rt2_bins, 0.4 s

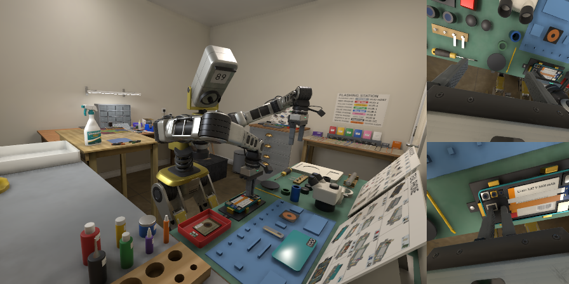R 328 11 38, 0 0 -100, -3 -100 0, 14. L 418 228 258, 0 0 -100, 0 -100 0, 110. Base. Camera 707 -707 430, -63 75 -22, 76 65 6

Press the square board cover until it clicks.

0 145 115 144 129 128 127 179 128 128 128 128 128 128 0 128 128 128
